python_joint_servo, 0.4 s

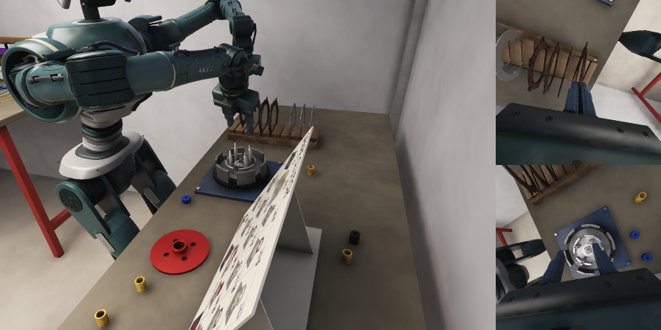R joints 103 27 -100 102 111 -63 -7, 421 8 171, -6 38 -92, 97 -20 -14, 51. L joints 124 58 -117 125 104 -89 -22, 353 254 182, -4 12 -99, -99 -11 3, 3. Torso joints 417. Base. Camera 689 -747 531, -27 81 -52, 95 30 -3
right.servo_j([1.802, 0.472, -1.753, 1.781, 1.943, -1.097, -0.114])
right.gripper.move(0.051)
left.servo_j([2.157, 1.009, -2.043, 2.184, 1.821, -1.561, -0.382])
left.gripper.move(0.003)
torso.move(0.417)
base.move(0.000, 0.000, 0.000)

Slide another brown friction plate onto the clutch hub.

right.servo_j([1.685, 0.690, -1.635, 1.902, 2.039, -0.805, -0.029])
left.servo_j([2.125, 0.909, -1.995, 1.985, 2.107, -1.448, -0.038])
left.gripper.move(0.000)
torso.move(0.419)
